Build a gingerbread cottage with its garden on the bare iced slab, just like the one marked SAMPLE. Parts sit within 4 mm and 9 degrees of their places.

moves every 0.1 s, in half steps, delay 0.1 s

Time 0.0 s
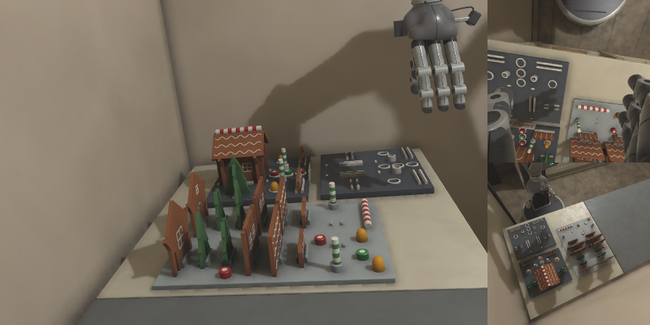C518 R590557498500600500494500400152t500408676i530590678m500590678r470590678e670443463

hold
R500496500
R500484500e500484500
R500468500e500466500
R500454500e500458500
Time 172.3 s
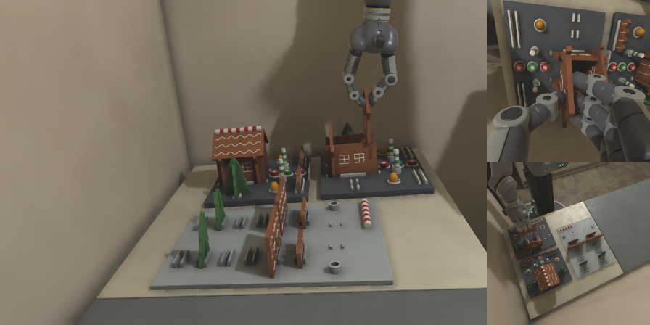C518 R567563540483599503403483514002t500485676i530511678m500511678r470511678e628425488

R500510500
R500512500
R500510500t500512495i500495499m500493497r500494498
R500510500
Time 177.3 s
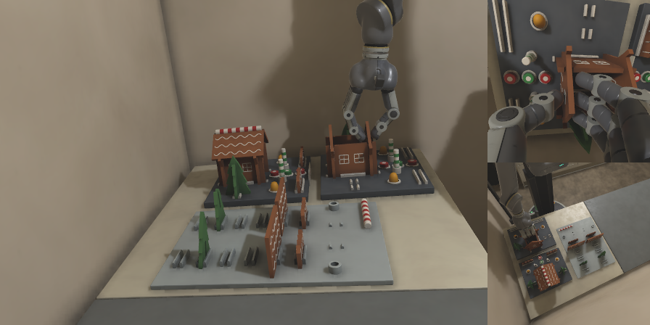C518 R567585540486599502402485514012t500480676i530518678m500516678r470517678e617434500

R500466500
R499442498r500499500
R490426494
R469422481
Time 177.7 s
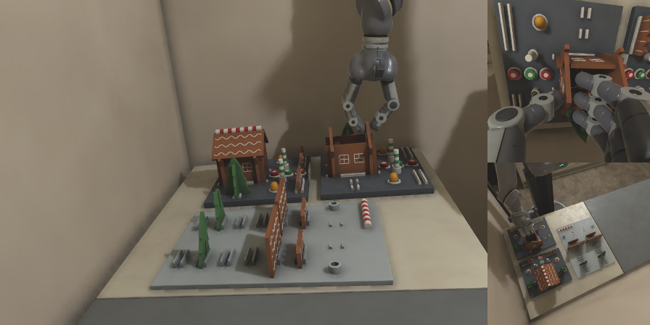C518 R567575540485599502402485514014t500480676i530517678m500517678r470517678e622429493

R443436469
R423464459
R411490452499502498500
R407502449
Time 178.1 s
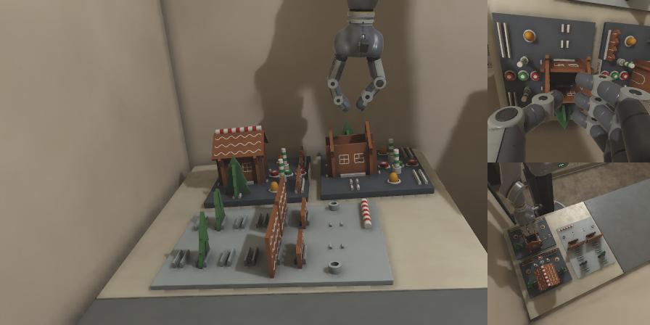C518 R556563533485599502402485514014t500480676i530517678m500517678r470517678e621427486

R407506449
R409506448
R409508448500500500500
R407510449
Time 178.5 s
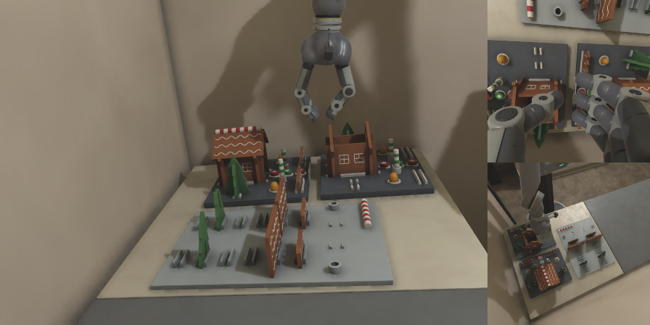C518 R533564520487599502402487515014t500480676i530517678m500517678r470517678e606433482

R409512448
R410514450
R410516450
R410518450
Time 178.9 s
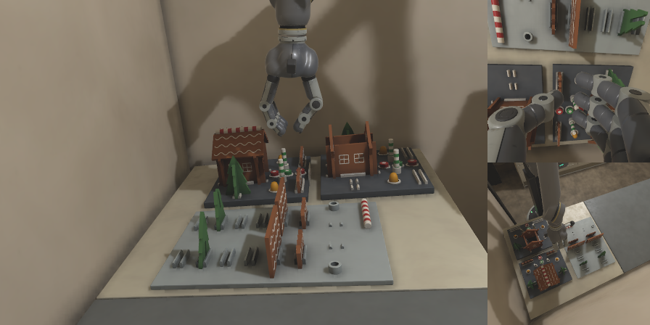C518 R513567508487599502402487515014t500480676i530517678m500517678r470517678e594441478

R411522452501502502500
R411524452
R412526449
R412526449498500501500
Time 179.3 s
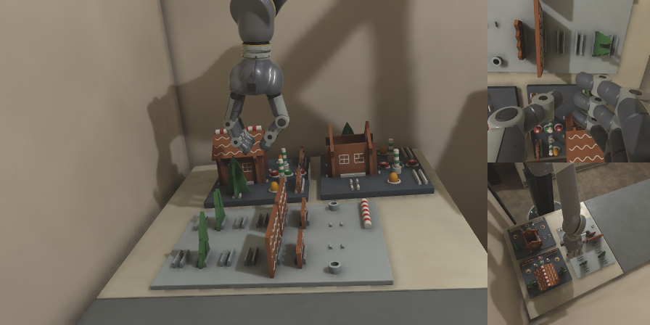C518 R495572499487599503402487516014t500480676i530517678m500517678r470517678e584450474

R416528453
R428534461
R449538471
R474534488
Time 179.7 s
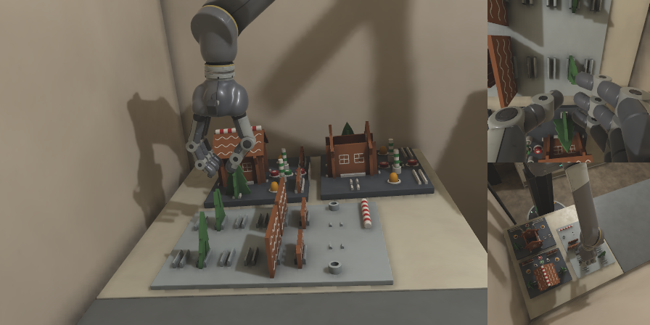C518 R477578488488599502402488517014t500480676i530517678m500517678r470517678e572466469

R494526501
R501512502
hold
hold
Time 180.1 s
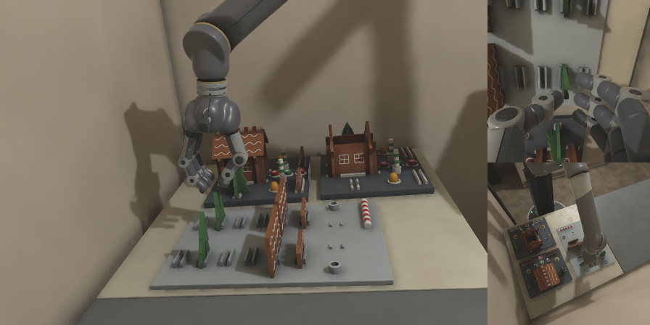C518 R474584486487599502402487516014t500480676i530517678m500517678r470517678e570471469

hold
hold
R502510504
R504522503502502499500
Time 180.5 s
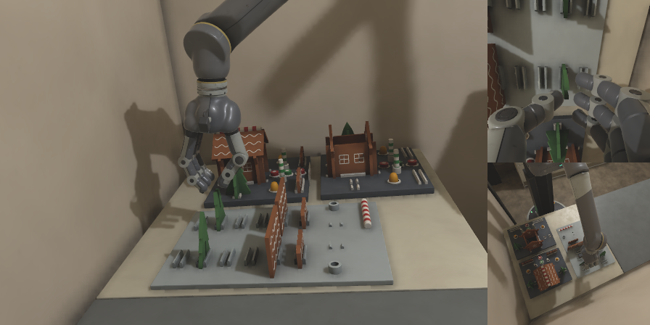C518 R474584486487599502402487516014t500480676i530517678m500517678r470517678e570471469

R504530503
R500532500
R500524500
R500514500
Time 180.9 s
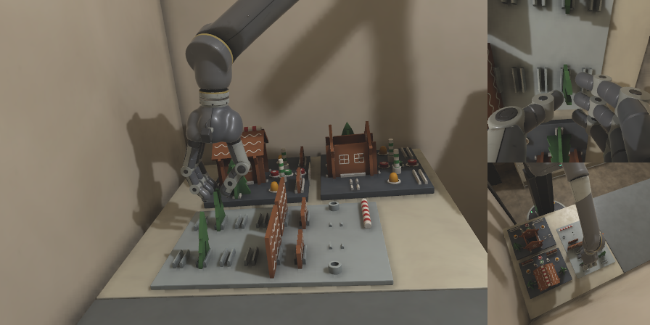C518 R474590486488599503402487517014t500480676i530517678m500517678r470517678e568474469

R500506500
hold
R500500500
hold
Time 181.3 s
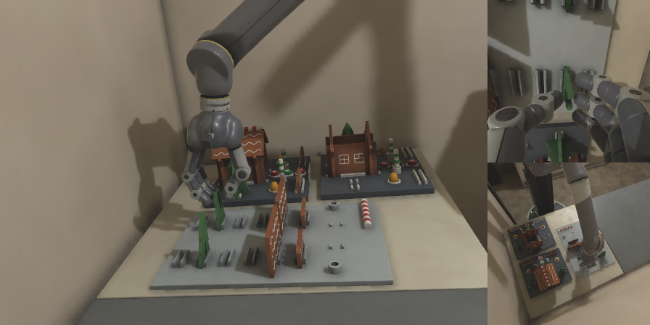C518 R474592486487599503402487517014t500480676i530517678m500517678r470517678e568476469

Rt500503500i500496500m500496500r500497500
Rt500504500m500495500r500496500
Ri500496500m500495500r500496500
Rt500504500i500495500m500495500r500496500
Rt500504500m500495500r500496500
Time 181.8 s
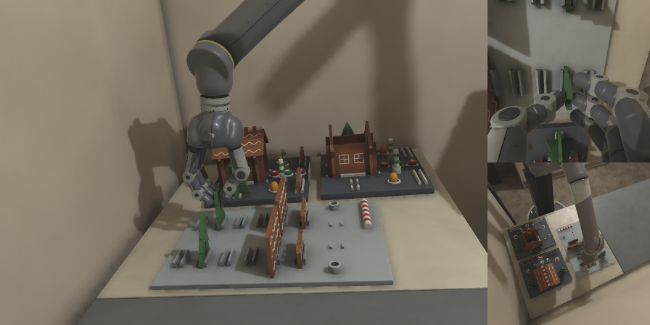C518 R474592486487599503402487517006t500484676i530514678m500513678r470513678e568476469

Rt500504500i500495500m500494500r500496500
Rt500499500i500495500m500499499r500496500
Rt500501499i500500499m500497499r500501500
Rt500504498i500500499m500496498r500500499
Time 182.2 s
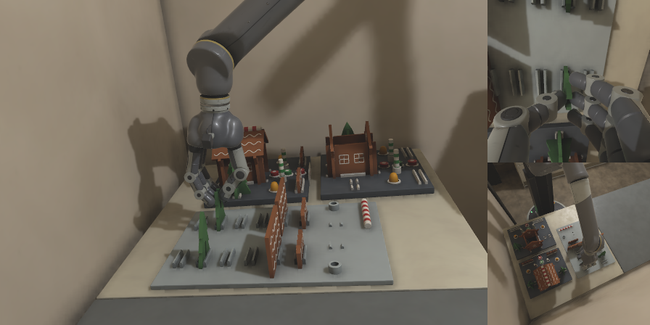C518 R474592486487599503402487517004t500484676i530508678m500511679r470509678e568475469

Rt500508497i500499499m500495498r500499499
R500498500t500508497m500495498
R500484500
R501470502m500493498r500498500
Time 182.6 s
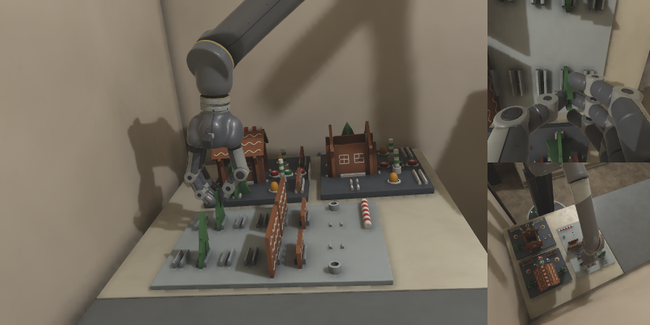C518 R474591486487599503402487517002t500487675i530507677m500512679r470508677e568475469

R505454502m500492497
R513444505
R540440514i500499500
R568442523
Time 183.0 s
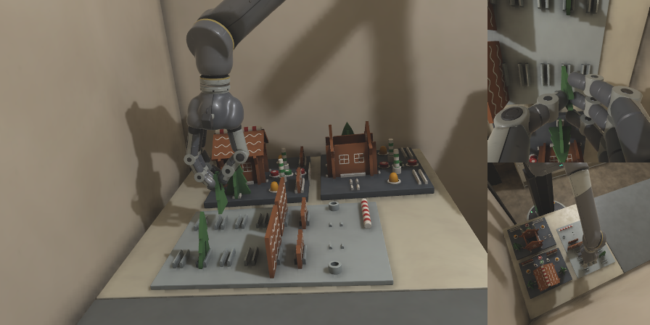C518 R476581487487599503402487517001t500487675i530507677m500512679r470507677e571469468

R587448530
R592460532
R595470533499498498500
R598474533
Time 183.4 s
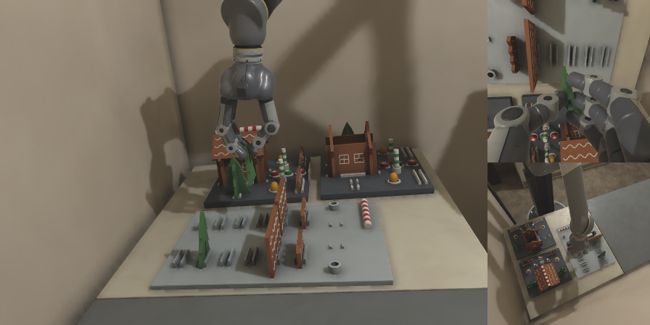C518 R495571494487599503402486517001t500487675i530506677m500512679r470507677e583450471

R599480533
R599490533
R600500534
R600510534
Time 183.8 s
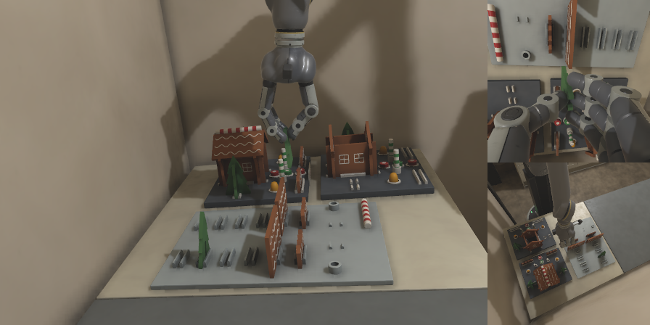C518 R517567502486599503402486516001t500487675i530506677m500512679r470507677e597437474

R598522533
R595534533501498497500
R592540532
R588540531
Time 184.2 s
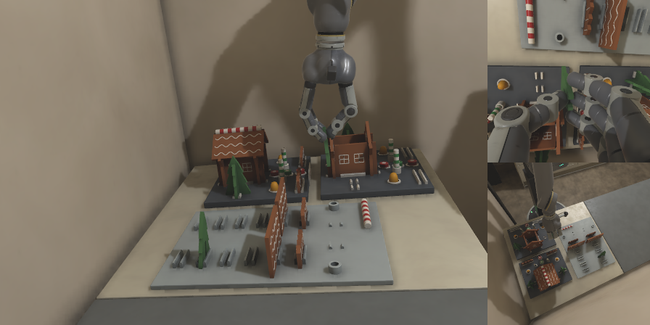C518 R542574511487599503402487515001t500487675i530506677m500512679r470507677e608431480

R569546525500500500500
R544552514
R520546506
R504532503
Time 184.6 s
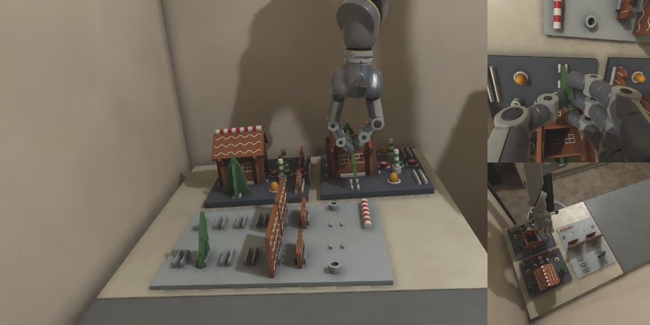C518 R552585515487599503402487515001t500487675i530506677m500512679r470507677e608433486

R500516500
R500504500
hold
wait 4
R500500500501500502500
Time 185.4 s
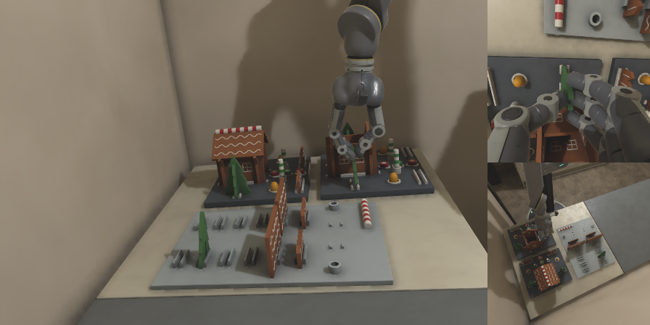C518 R552587515487599503402487515001t500487675i530506677m500512679r470507677e607434487

Rt500505499m500491497
hold
R500502500498500501500
R500502500499502503500
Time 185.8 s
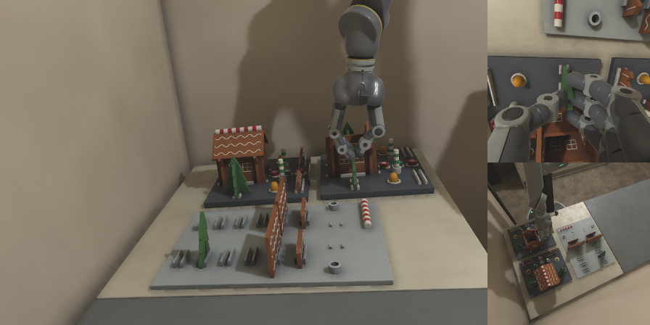C518 R552587515486599503402486515001t500487676i530506677m500512679r470507677e607434487

hold
R502504499499500503500t500506498i500499500m500490496r500499500
R500508500500500504500
R500510500
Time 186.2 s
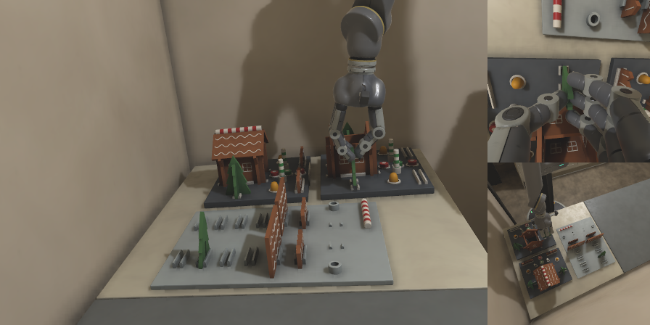C518 R552588515484599502403484516001t500487676i530506677m500512679r470506677e607434488

R500510500
R500510500
R500510500
R500508500
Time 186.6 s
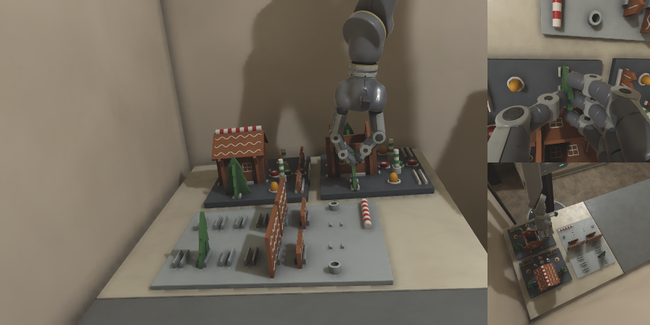C518 R552591515483599503403483516001t500487676i530506677m500512679r470506677e606436490

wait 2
Rt500504499m500492498
Rt500501499m500498499
Rt500499500i500501500m500501500r500501500
Rt500497500i500503500m500502500r500503500
Rt500496500i500504500m500503500r500504500
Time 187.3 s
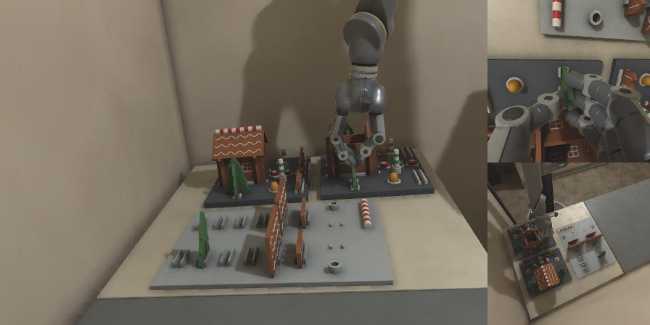C518 R552591515483599503403483516003t500487676i530506677m500513680r470506677e606436490

Rt500495500i500506500m500505499r500506500
Rt500494500i500509501m500505499r500508501
Rt500496500m500503499r500508501
Ri500506501
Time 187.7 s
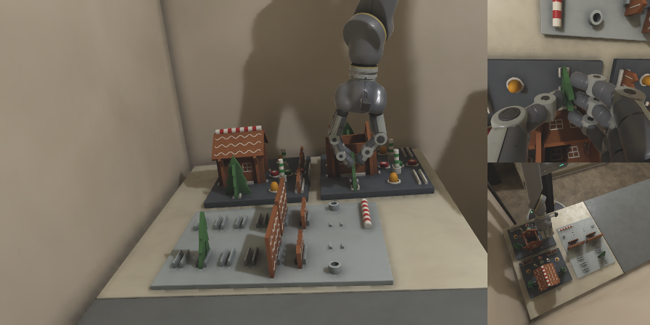C518 R552591515483599503403483516013t500481676i530513677m500518679r470513677e606436490

hold
hold
hold
R500496500
R500484500
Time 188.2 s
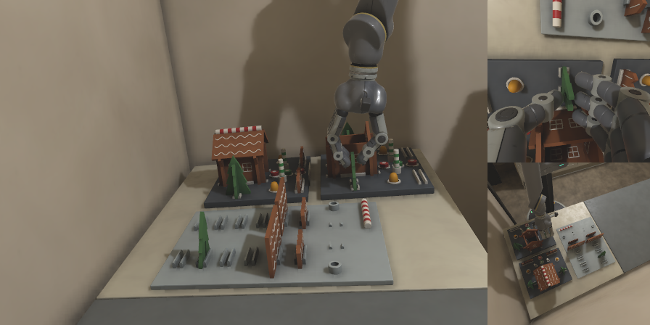C518 R552591515483599503403483516015t500480676i530517678m500518678r470517678e606436490

R496470497
R486452489m500499500
R471444476498500501500
R446454457499502503500
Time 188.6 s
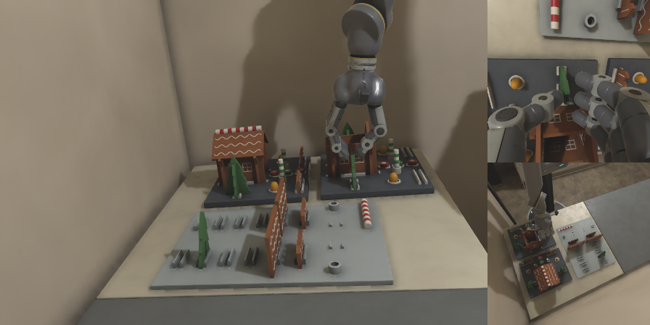C518 R550583513483599503403483516015t500480676i530517678m500518678r470517678e610431485

R426470442
R417480437501500502500
R416484436
R419484436501500502500
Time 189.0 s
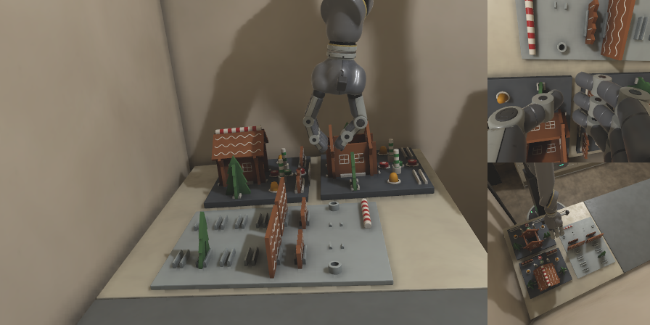C518 R534576500481598503403481517014t500480676i530517678m500517678r470517678e605432475

R418484435
R418486435502500504500
R416488436
R419492436500500504500
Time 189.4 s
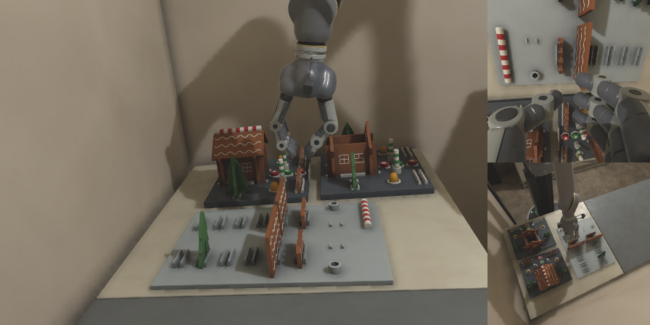C518 R516573485480598503404480517014t500480676i530517678m500517678r470517678e597436465

R417494437
R416496436
R416498434502500504500
R418502435
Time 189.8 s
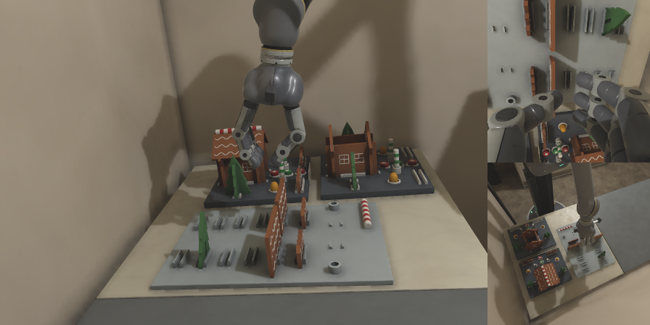C518 R497572471479598504404479517014t500480676i530517678m500517678r470517678e588444457

R419506436500500504500
R417508437500500504500
R420510438
R432516446502500504500
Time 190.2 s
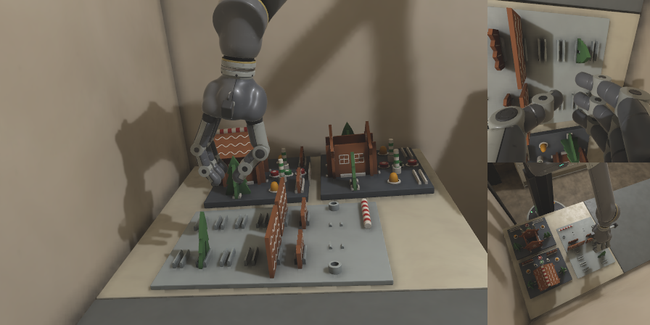C518 R479573456477597504404477517014t500480676i530517678m500517678r470517678e578456449

R448524460
R473528480
R491526495499500503500
R501514502
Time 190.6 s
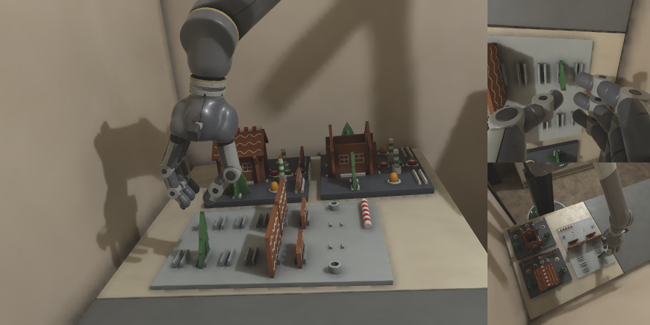C518 R470579448476597505405476517014t500480676i530517678m500517678r470517678e573464446

hold
R501500502
hold
hold
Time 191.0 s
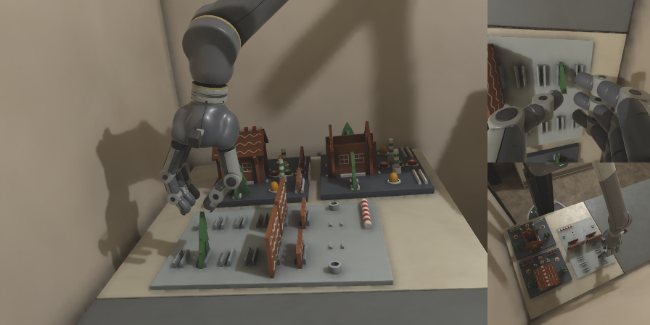C518 R470580449475597505405475517014t500480676i530517678m500517678r470517678e573464446

R502502499
R502516499499500503500
R504530498
R504532500
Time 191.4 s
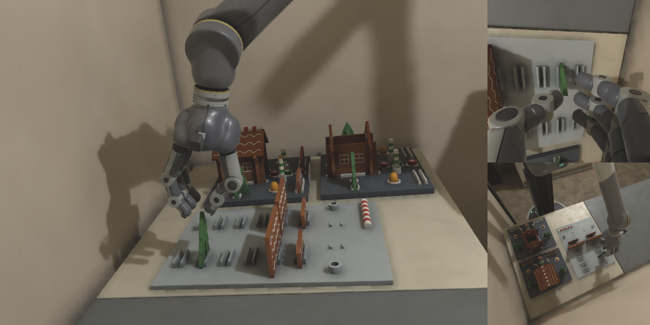C518 R470582449475597504405474518014t500480676i530517678m500517678r470517678e573464446

R500524500
R500512500
hold
hold
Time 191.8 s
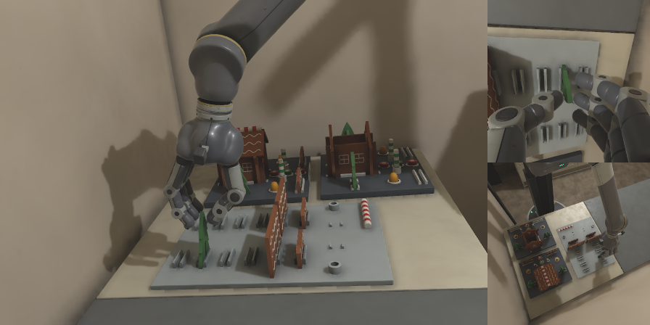C518 R471586449474597504405474517014t500480676i530517678m500517678r470517678e572467446

Rt500504500i500496500m500495500r500496500
Rt500505500m500494500r500495500
Ri500496500
R500500500t500505500i500495500m500494499r500495500
Rt500505500m500499499r500495500
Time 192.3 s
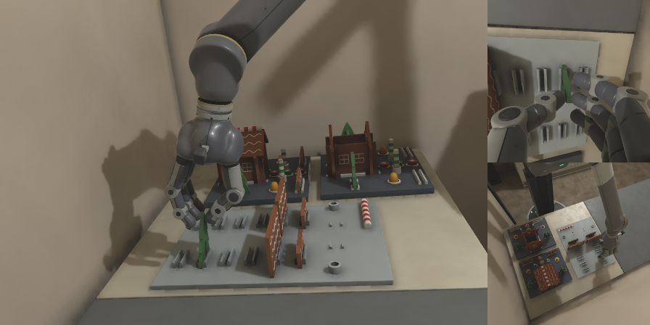C518 R471586449474597504405474517006t500484676i530514678m500513679r470513678e572467446

Rt500501500i500495500r500495500
Rt500499500i500495500r500496500
Rt500502499i500500499m500496499r500500499
Rt500506498i500500499m500494499r500500499
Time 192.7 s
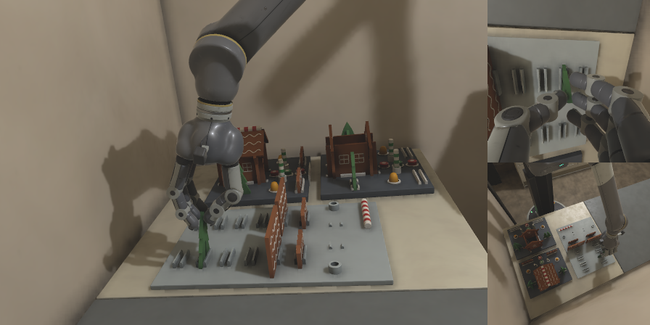C518 R471586449474597504405474517005t500486676i530509678m500514678r470508678e572467446

Rt500509497i500499499m500493498r500499499
R500498500
R500484500m500493497r500498499
R501468502m500492497
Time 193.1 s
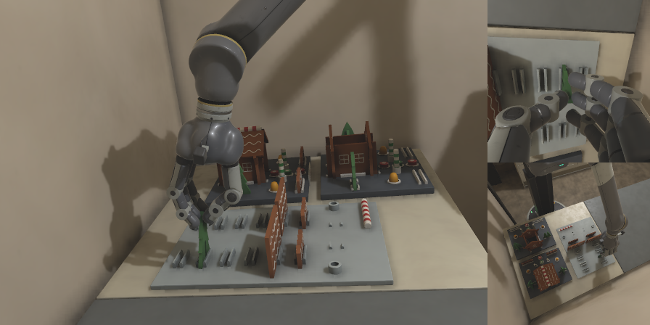C518 R471586449474597504405474517002t500488676i530507677m500513679r470507677e572467446

R507452506500502500500
R515442513498508501500m500491497
R537444527496520497500
R556450544495530494500
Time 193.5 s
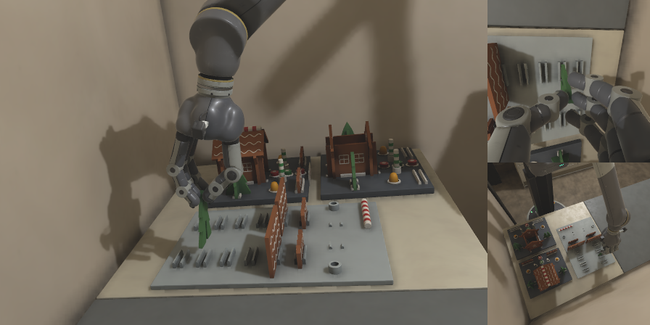C518 R473575451474597504406474522002t500488676i530507677m500514679r470506676e576460447

R567458552493534494500
R569464556493538494500
R569468553495538494500
R569470552497538493500
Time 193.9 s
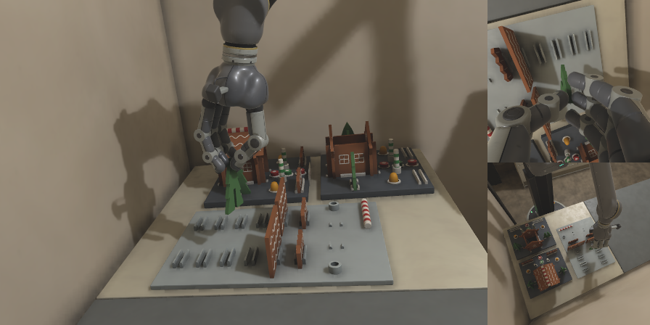C518 R490565464480598506416479551002t500488676i530507677m500514679r470506676e587445449

R569472553497538495500
R568472554497538495500
R568474554496538495500
R568478554497536495500
